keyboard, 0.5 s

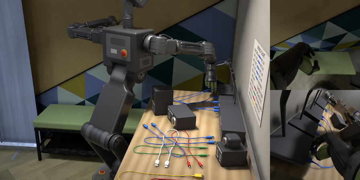R 532 746 1985, 10 99 -6, -24 -3 -97, 9, tips 14 34 124, 24 58 125, 6 58 125, -10 43 55, -22 42 50. L -68 503 2419, 54 83 -10, 17 -22 -96, 9, tips 18 -30 107, 18 -64 108, 7 -44 74, -10 -40 66, -21 -39 60. Base. Camera 794, 0 35 94, 100 0 0

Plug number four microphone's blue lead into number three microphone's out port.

R> d3 f1 w1 x9
